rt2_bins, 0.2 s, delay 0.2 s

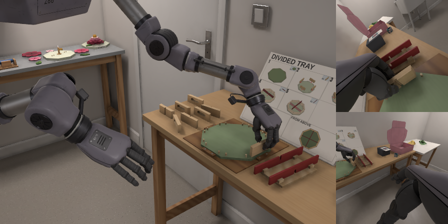R 379 -203 180, 0 50 -86, 100 0 0, 96, tips 15 -12 123, 26 105 124, 5 106 125, -16 106 122, -40 102 103. L 644 231 42, 2 -4 -100, -87 50 -3, 8, tips 15 -35 124, 21 -59 125, 5 -59 125, -12 -43 56, -28 -40 51. Base. Camera 734 -735 610, -38 82 -43, 91 41 -1

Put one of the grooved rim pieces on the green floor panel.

0 128 128 128 128 128 128 0 128 128 128 128 128 128 128 128 128 128 128 128 128 128 128 128 128 128 128 128 128 255 126 142 134 129 121 131 128 123 131 128 128 128 128 128 128 128 128 128
